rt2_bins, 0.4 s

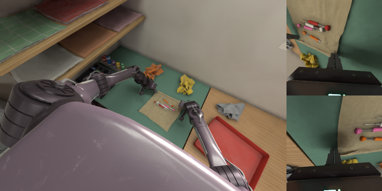R 591 -9 22, 47 8 -88, -9 100 5, 2. L 577 243 29, 34 -48 -81, 1 86 -51, 2. Base. Head 35 59. Camera 112 41 809, 41 29 -86, 57 -82 0

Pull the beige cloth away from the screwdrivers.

0 128 128 128 128 128 128 248 128 128 128 128 128 128 246 128 128 128 128 128
